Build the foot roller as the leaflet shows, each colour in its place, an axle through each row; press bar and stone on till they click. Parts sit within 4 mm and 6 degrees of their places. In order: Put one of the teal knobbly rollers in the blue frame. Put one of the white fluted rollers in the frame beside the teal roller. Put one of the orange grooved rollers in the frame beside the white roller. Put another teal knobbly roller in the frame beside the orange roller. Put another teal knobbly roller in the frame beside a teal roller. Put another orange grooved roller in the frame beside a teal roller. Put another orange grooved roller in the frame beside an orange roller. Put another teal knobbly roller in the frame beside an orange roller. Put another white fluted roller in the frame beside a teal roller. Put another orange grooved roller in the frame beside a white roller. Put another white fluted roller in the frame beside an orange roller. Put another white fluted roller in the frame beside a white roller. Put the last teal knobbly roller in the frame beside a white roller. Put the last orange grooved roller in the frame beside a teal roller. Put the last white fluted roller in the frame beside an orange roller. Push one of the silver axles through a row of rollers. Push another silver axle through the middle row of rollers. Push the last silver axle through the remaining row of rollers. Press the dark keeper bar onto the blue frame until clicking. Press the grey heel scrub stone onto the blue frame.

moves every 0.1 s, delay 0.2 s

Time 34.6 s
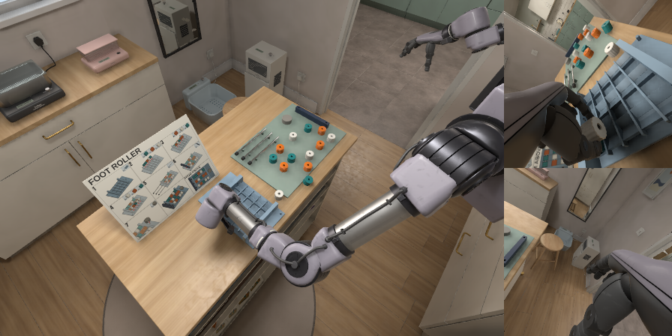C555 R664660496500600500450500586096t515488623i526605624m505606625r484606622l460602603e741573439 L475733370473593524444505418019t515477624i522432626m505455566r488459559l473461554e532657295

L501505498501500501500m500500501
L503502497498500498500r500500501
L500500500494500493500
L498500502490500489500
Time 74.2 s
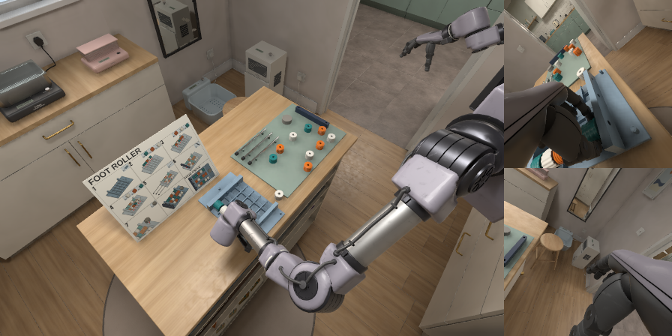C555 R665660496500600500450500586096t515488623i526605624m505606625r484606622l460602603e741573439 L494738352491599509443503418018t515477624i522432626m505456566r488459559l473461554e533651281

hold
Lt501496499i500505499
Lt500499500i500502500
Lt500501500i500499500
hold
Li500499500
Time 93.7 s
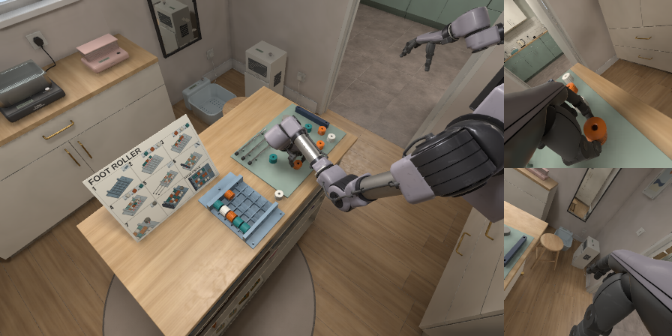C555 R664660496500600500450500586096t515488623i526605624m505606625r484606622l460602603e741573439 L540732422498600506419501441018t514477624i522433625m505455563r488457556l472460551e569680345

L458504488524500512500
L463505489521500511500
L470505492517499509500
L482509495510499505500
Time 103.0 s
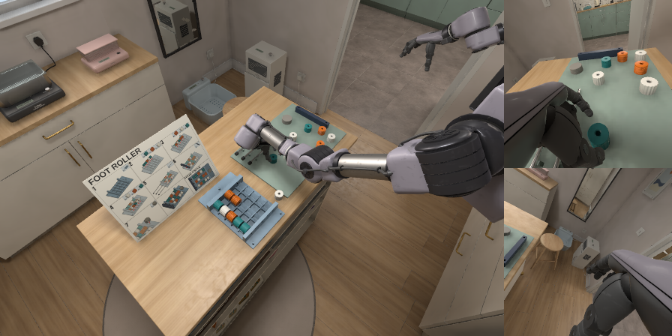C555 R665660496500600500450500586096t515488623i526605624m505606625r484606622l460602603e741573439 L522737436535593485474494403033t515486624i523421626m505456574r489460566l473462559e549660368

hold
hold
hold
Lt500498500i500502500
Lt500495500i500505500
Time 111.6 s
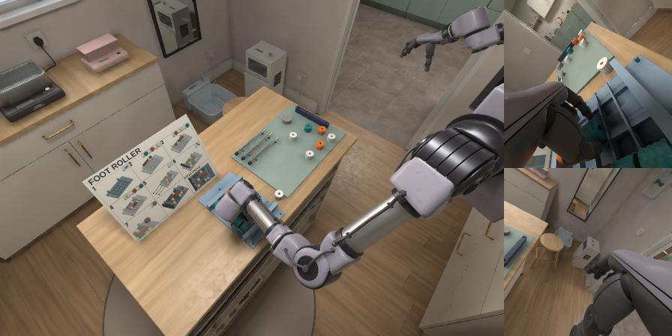C555 R665660496500600500450500586096t515488623i526605624m505606625r484606622l460602603e741573439 L491738375483597516445504417019t515478624i522432626m505456566r488459560l473461554e538664297

hold
Lt500496500i499504499
Lt500499500i500501500
Lt501500500i500499500
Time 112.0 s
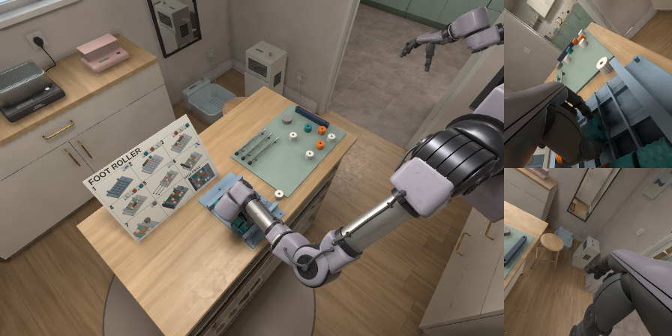C555 R664660496500600500450500586096t515488623i526605624m505606625r484606622l460602603e741573439 L491738375483597516444504417019t515478624i522432626m505456566r488459560l473461554e538664297

Lt501500500
Lt500501500i500499500
Li500499500
Lt500503500i500497500
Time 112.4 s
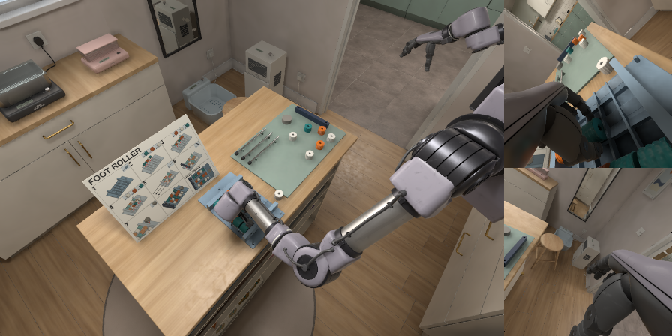C555 R665660496500600500450500586096t515488623i526605624m505606625r484606622l460602603e741573439 L491738375483597516444504417021t515480624i522431626m505456566r488459560l473461554e538664297

Lt500506500i501492500m500500502r500500502l500501502
Lt500508500i501490500m500500505r500501504l500501503
Lt500505500i501493500m500500506r500501505l500501504
Lt500502500l500500503
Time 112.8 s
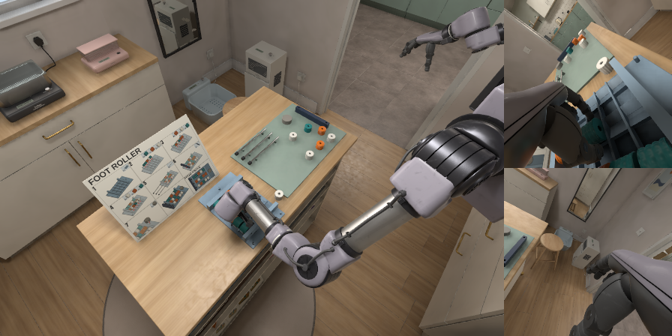C555 R665660496500600500450500586096t515488623i526605624m505606625r484606622l460602603e741573439 L491738375483597516444504417030t515485624i523423626m505456569r489459562l473462556e539664297

Lm500500503r500500502l500500502
Lr500500501
Lr500500501l500500501
L500498501
L502487502499500499500
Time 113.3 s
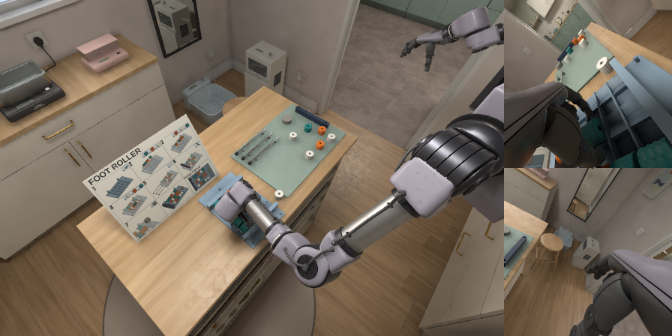C555 R665660496500600500450500586096t515488623i526605624m505606625r484606622l460602603e741573439 L491738375483597516444504417034t515487624i523420626m505456574r489460565l473462559e539664297

L507477505497500498500
L518480513492500492500
L531491523486500485500
L539497531483500480500
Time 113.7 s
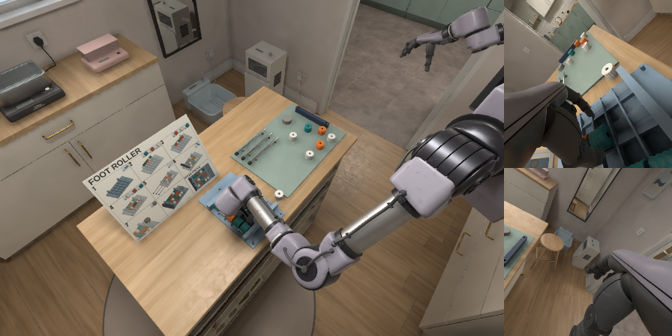C555 R664660496500600500450500586096t515488623i526605624m505606625r484606622l460602603e741573439 L495731377487599511445502417034t515487624i523420626m505456574r489460566l473462559e538663296

L540500531482500480500
L537501528483500481500
L534501525484500483500
L530500522488500487500
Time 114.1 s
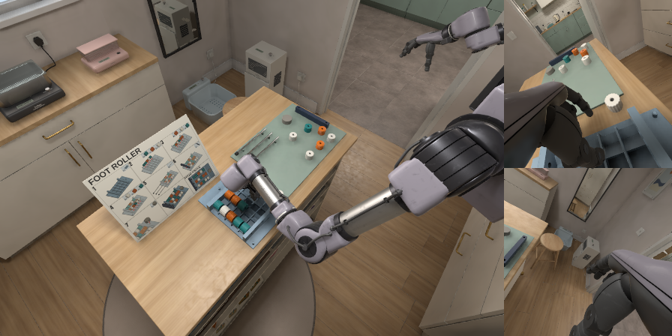C555 R665660496500600500450500586096t515488623i526605624m505606625r484606622l460602603e741573439 L511731388514598487445497417034t515487624i523420626m505456574r489460566l473462559e543672319

L524500517492501492500
L515500509496501496500
L505500504498500498500
hold
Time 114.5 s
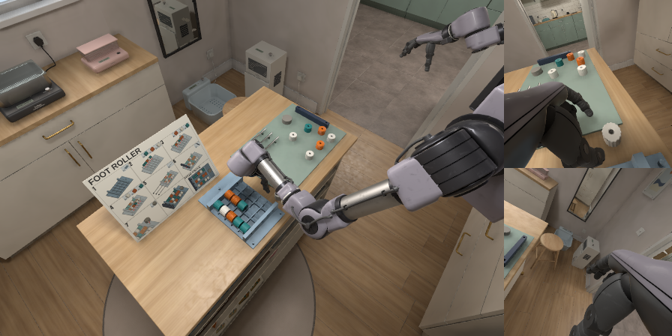C555 R665660496500600500450500586096t515488623i526605624m505606625r484606622l460602603e741573439 L522731395527593475444494418034t515487624i523420626m505456574r489460566l473462559e548674332

hold
L506506495
L511513490501500500500
L513518488
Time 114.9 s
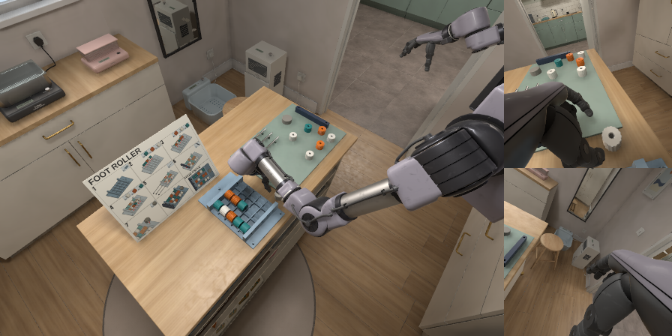C555 R664660496500600500450500586096t515488623i526605624m505606625r484606622l460602603e741573439 L522731395528593474444494418034t515487624i523420626m505456574r489460566l473462559e548674332

L508518492
L504518496
L502517498
L501510500
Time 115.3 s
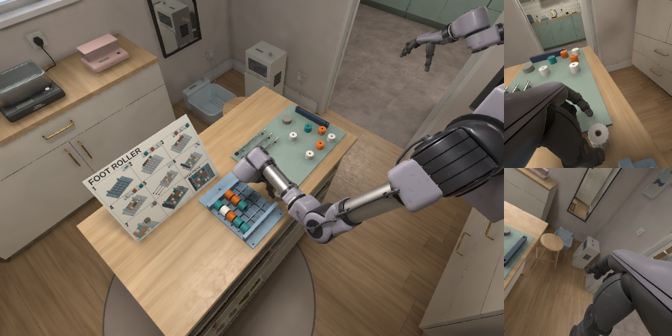C555 R665660496500600500450500586096t515488623i526605624m505606625r484606622l460602603e741573439 L526739391528593475444495417034t515487624i523420626m505456574r489460566l473462559e551676329

hold
hold
hold
Lt500497500i500504500
Lt500493500i499508500
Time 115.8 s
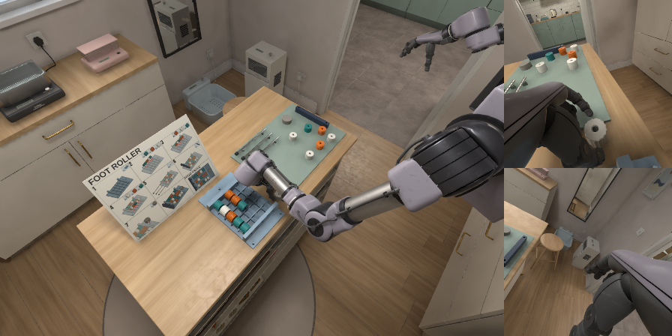C555 R665660496500600500450500586096t515488623i526605624m505606625r484606622l460602603e741573439 L527741391528593475444495417034t515487624i523420626m505456574r489460566l473462559e552676330

Lt500490500i499510500
Lt500489500i499506500
Lt500496500i499506500
Lt501499499i500504499
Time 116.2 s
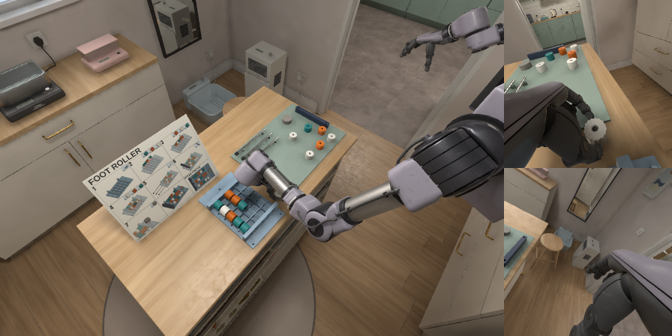C555 R664660496500600500450500586096t515488623i526605624m505606625r484606622l460602603e741573439 L527741391528593475444495417021t515479625i523430626m505456574r489460566l473462559e552676330

Lt501496499i500507498m500500498r500500498l500500499
Lt501490498i499510497m500500497r500500497l500500497
Lt500489498m500500497
Lt501487498i499510498m500500497r500500497l500500498
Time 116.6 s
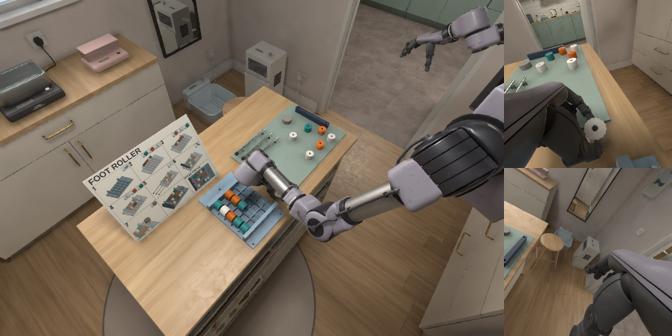C555 R665660496500600500450500586096t515488623i526605624m505606625r484606622l460602603e741573439 L527741391528593475444495417019t515479624i522433625m505456572r489460564l473462558e552676330

Lm500500497r500500497l500500498
Lm500500497l500500498
Li499511497m500500497r500500497l500500498
L500497500m500500497l500499498
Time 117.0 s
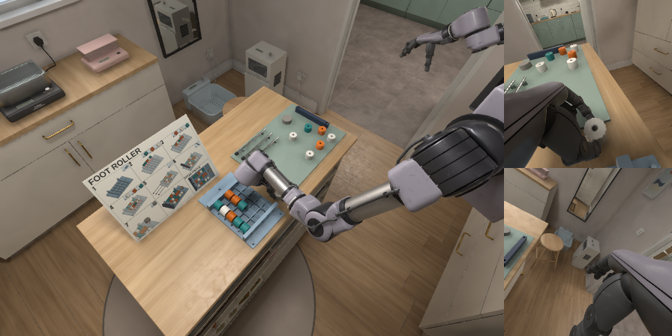C555 R664660496500600500450500586096t515488623i526605624m505606625r484606622l460602603e741573439 L527741391528593475444495417018t514477624i522433626m505456568r489460561l473462555e552676330

L500492500
L500484501503500504500m500500497r500499498l500499498
L501475503508500509500
L504472504513500514500
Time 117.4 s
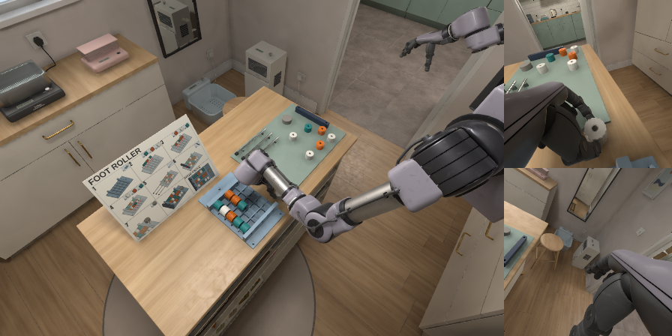C555 R664660496500600500450500586096t515488623i526605624m505606625r484606622l460602603e741573439 L526738391526594477444495417018t514477624i522433626m505456565r488460558l473461553e552677327

L505472508517500519500t503489498m500499499r500499499l500499499
L506478514520500521500
L507485520521500522500
L507495523521500522500
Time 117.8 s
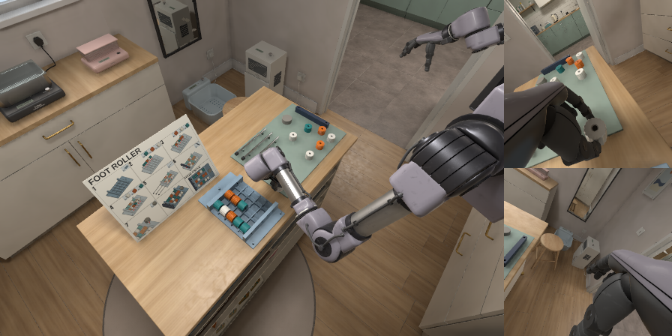C555 R665660496500600500450500586096t515488623i526605624m505606625r484606622l460602603e741573439 L527727396501600498445499417018t514477624i522433626m505455563r488458556l472460552e557679313

L507505524520500522500
L505514521518500520500
L504521516515500517500
L502523509510500511500
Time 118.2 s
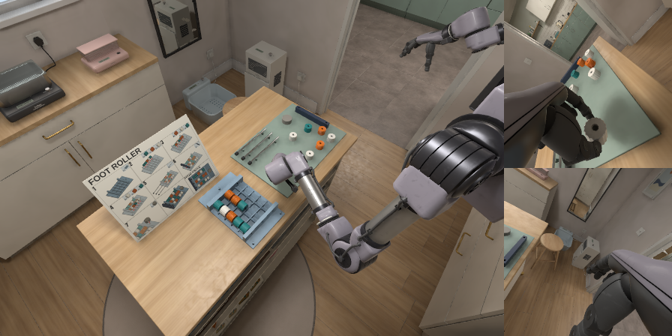C555 R665660496500600500450500586096t515488623i526605624m505606625r484606622l460602603e741573439 L529728406472593525444506418018t515477624i522433626m505455563r488458556l472460551e573683310

L502522504505500506500
L502517499
L505513495
L507509493498500497500
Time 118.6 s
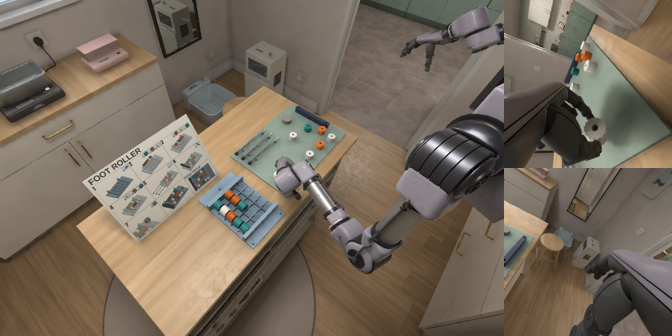C555 R665660496500600500450500586096t515488623i526605624m505606625r484606622l460602603e741573439 L529736409462586534443507418018t515477624i522433626m505455563r488458556l472460551e579684311

L507508494494500493500
L503508497489500488500
L499504501485500484500
L498503501482500481500
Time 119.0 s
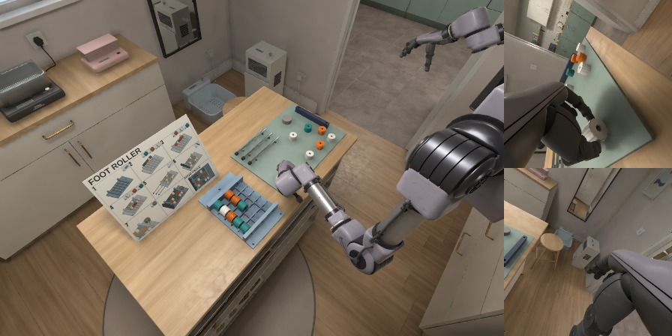C555 R664660496500600500450500586096t515488623i526605624m505606625r484606622l460602603e741573439 L531738407470591527444506418018t513477624i522434626m505455563r488458556l472460551e578684312

L497503502482500480500
L497504502482500480500
L497504502481500480500
L498500501485500484500
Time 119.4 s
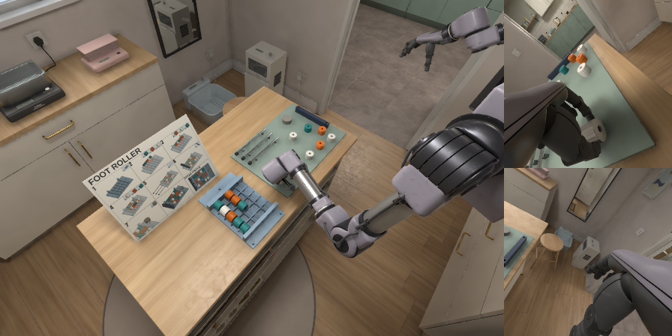C555 R664660496500600500450500586096t515488623i526605624m505606625r484606622l460602603e741573439 L531739407495600505445501417018t513478624i522434626m505455563r488458556l472460551e567683324

L500493499492500491500
L497486493498500498500
L488481486503500504500t503492498i499507498r500499499l500500499
L480480476506499507500t502495499i499504499m500500501r500499500l500500501
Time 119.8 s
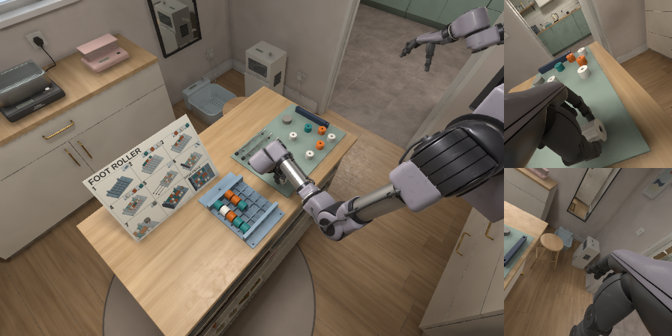C555 R665660496500600500450500586096t515488623i526605624m505606625r484606622l460602603e741573439 L531736406510599491444498417019t514478624i522434626m505455563r488458556l472460551e561680331

L475481468508500508500t502494499m500500502r500500502
L471485464509500509500t501493499i499507498
L466489460509500510500t501492499i499508498r500500501
L467495459509500510500t501491498i499509497m500500499r500500499l500500499
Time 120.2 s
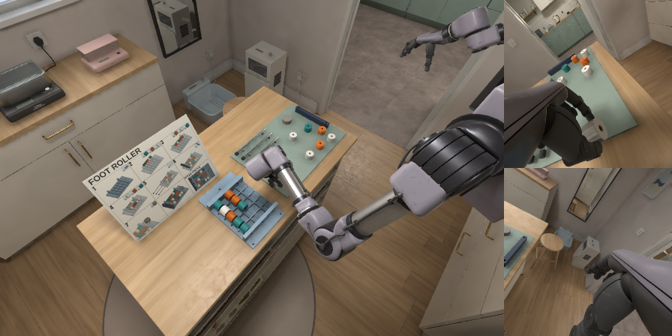C555 R665660496500600500450500586096t515488623i526605624m505606625r484606622l460602603e741573439 L520728395498600502445500417019t516478624i522433626m505455565r488458558l472460552e553677311

L468500461509500510500t501489498i499510497
L471505464509500509500t501490498i499508498m500500498
L474507468508500508500t501492499i499507499
L478507473506500507500t501493499i499506499
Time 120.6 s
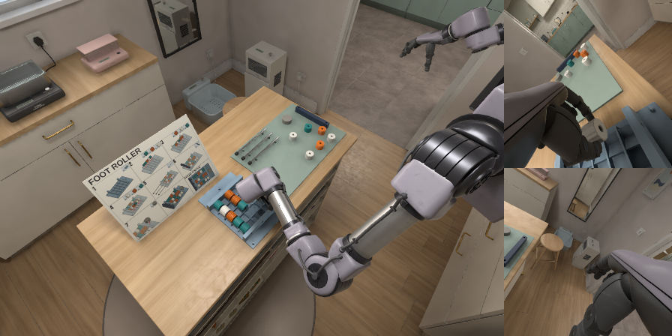C555 R665660496500600500450500586096t515488623i526605624m505606625r484606622l460602603e742573439 L507728379484598514445503417019t515478624i522433625m505455564r488458557l472460551e543663288

L481507477505500506500t501495499i499505499m500500501r500500501l500500501
L486505484504500504500m500501503
L493503492r500501502l500501502
hold
